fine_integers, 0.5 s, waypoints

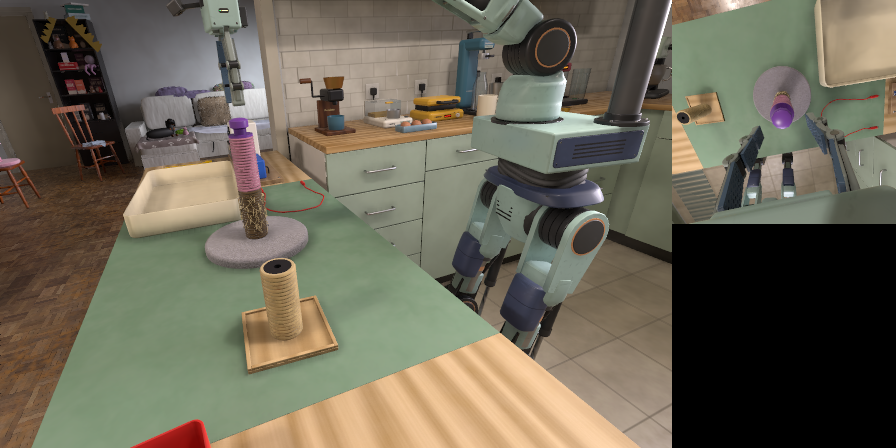R 680 -109 363, -1 -1 -100, 23 -97 1, 75. Base. Camera 627 731 409, -17 -90 -41, -98 21 -5
67967,-10863,36292,31082,3599,-125,7505,0,0,0

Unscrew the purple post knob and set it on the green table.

67853,-10740,33829,31064,3630,-93,6006,-9,-13,0
